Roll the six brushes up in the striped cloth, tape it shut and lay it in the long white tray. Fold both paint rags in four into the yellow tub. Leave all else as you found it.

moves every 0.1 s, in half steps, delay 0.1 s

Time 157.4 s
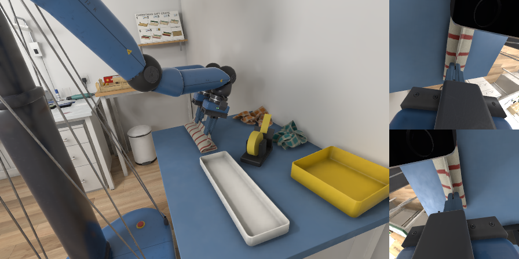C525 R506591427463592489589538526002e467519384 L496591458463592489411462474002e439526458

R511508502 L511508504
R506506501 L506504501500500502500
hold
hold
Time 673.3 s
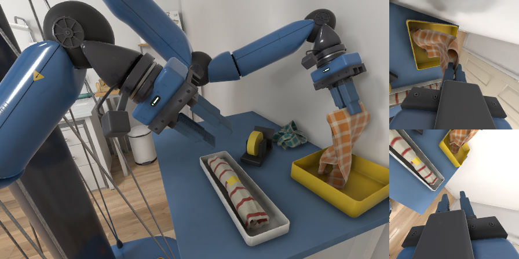C525 R510539320572570506569431480029e404543299 L591553358520584449530446422008e502523397

L508514480502498502500
L507516482502498502500
L507516482502498500500
L507514482502498500500
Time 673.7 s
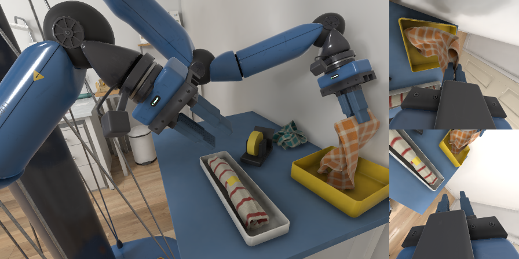C525 R510539320572570506569431480029e404543299 L593556354520585451532447421008e504521394

L507512482502498502500
L509514482502498502500
L509514484502498500500
L507514484502498500500
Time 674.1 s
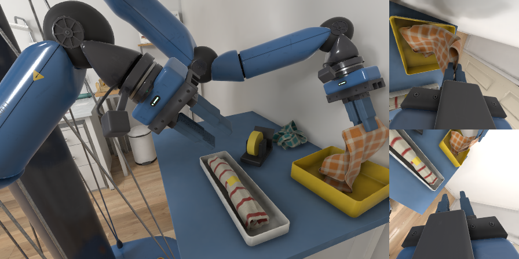C525 R510539320572570506569431480029e404543299 L595559350520586453534449421008e505519392

L507514484502498502500
L507514484502498502500
L507514484502498500500
L507514484502498500500
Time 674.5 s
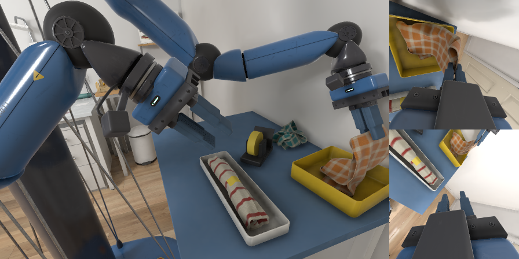C525 R510539320572570506569431480029e404543299 L597563346520587455535451421008e507517390

L507512484502498502500
L507512482502498502500
L507514482
L507512486502498500500
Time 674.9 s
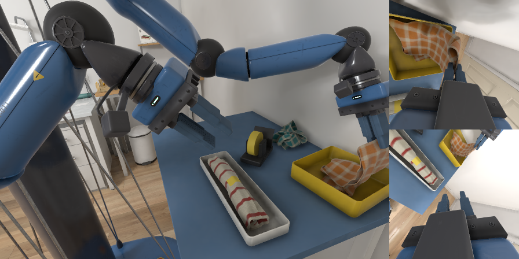C525 R510539320572570506569431480029e404543299 L598566342520588456537452420008e509515387

L505506493
hold
hold
hold
L495480505498502500500
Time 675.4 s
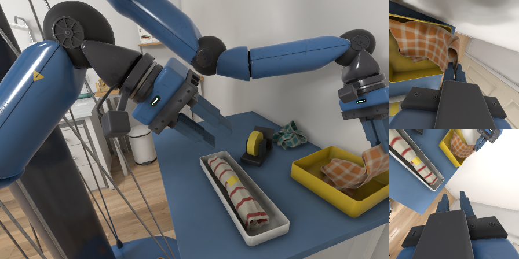C525 R510539320572570506569431480029e404543299 L599567341520588457537453420008e510514386

L490460512496502499500
L487454517496502499500
L488454519498502498500
L488456521496502499500
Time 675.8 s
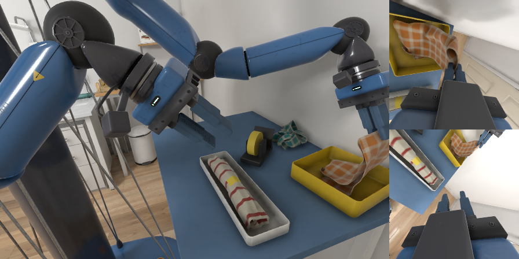C525 R510539320572570506569431480029e404543299 L597559344520587455536450421008e508516388

L486458521496502499500
L486458521496502499500
L486458523496502499500
L485456526496504499500
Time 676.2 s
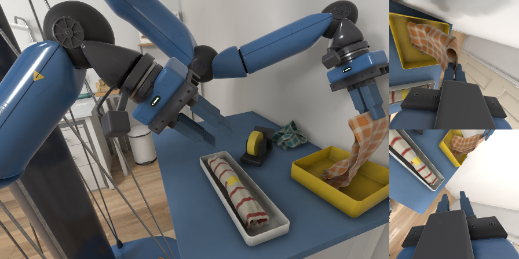C525 R510539320572570506569431480029e404543300 L594550348521585452534448422008e506519391

L483456528495502497500
L482454530493500497500
L482452530494502499500
L482454532494502499500
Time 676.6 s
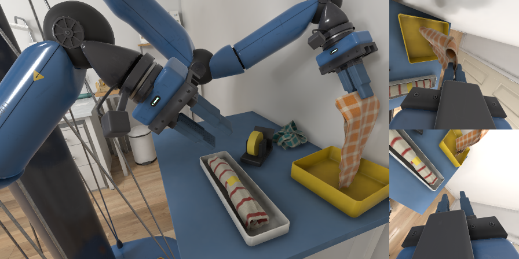C525 R510539320572570506569431480029e404543299 L590540355522583448532444424008e504521395

L480458533493502497500
L481466535493502497500
L481474535496502499500
L481484535496500499500
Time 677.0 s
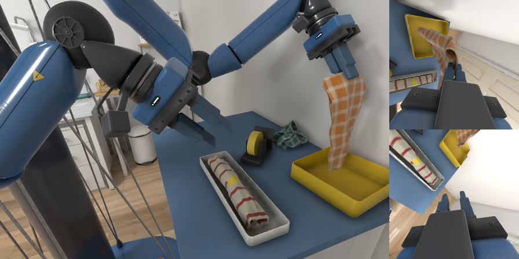C525 R510539320572570506569431480029e404543299 L586531362523580444530440426008e503522399

L483492536496500499500
L481498538
L482498540498500498500
L481498538
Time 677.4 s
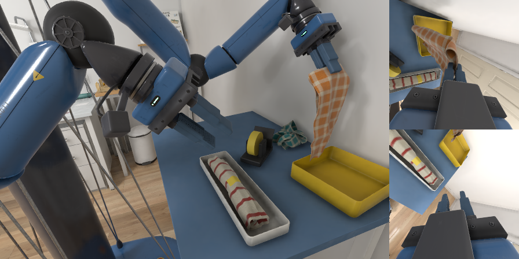C525 R510539320572570506569431480029e404543299 L582529371523578442529438428008e500525403

L481498538498500500500
L485498536498500500500
L488500529
L490500520
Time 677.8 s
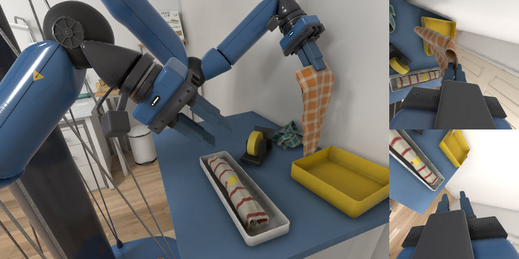C525 R510539320572570506569431480029e404543299 L578529379524577441529436429008e497527407

L494502511
L497512505
L498524502
L498532502502500500500
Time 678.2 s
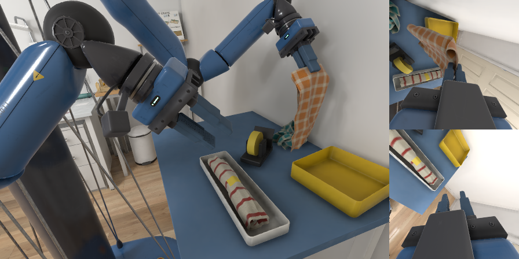C525 R510539320572570506569431480029e404543299 L577531381524577441529436429008e496528409

L500532502504500501500
L500524500
L500514498502500502500
L502508491
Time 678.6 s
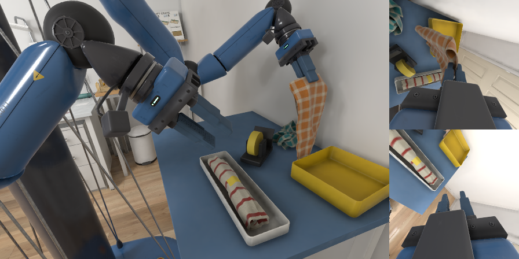C525 R510539320572570506569431480029e404543299 L577537382523579443530438427008e493529408

L507502484502500500500
L510500478502500500500
L511500473
L512500471502500500500
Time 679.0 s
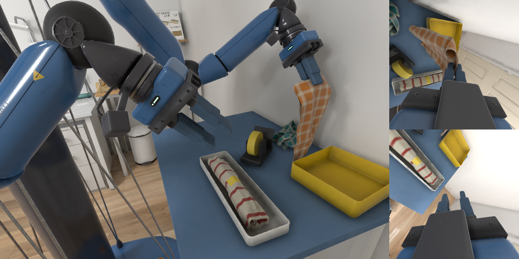C525 R510539320572570506569431480029e404543299 L578538378523579444530439426008e494529407

L514500469
L514500471502500502500
L512500471
L511502475
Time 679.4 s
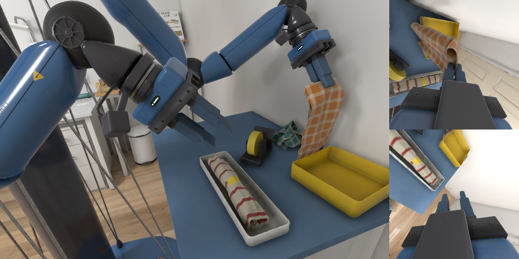C525 R510539320572570506569431480029e404543299 L582538371522581445530441425008e497527404

L510504480502500500500
L509508482
L507512484502498500500
L505516485
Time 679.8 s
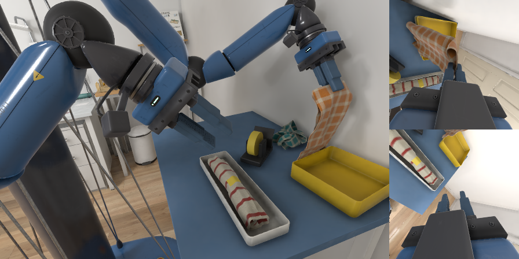C525 R510539320572570506569431480029e404543299 L584540366522581446530442425008e499526401

L505518485
L505520487502500502500
L507520486502498502500
L507520486
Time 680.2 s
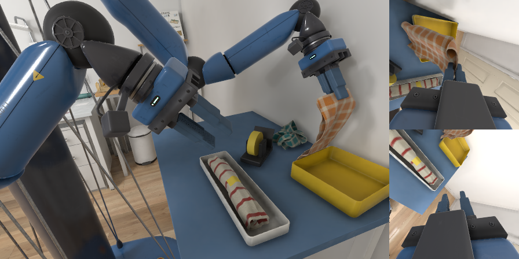C525 R510539320572570506569431480029e404543299 L585544363522582447531443424008e498526399

L505520487502500500500
L505518487502500502500
L507516484502498502500
L507518484
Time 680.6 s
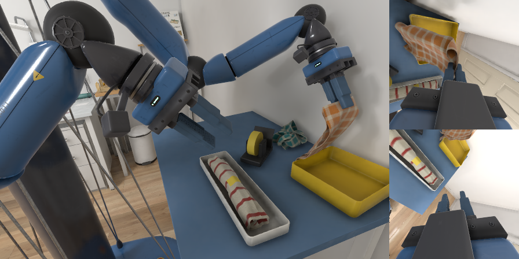C525 R510539320572570506569431480029e404543299 L587549360521583449533444424008e499525398

L505518485502498500500
L507516484502498502500
L507516484504500501500
L507516484
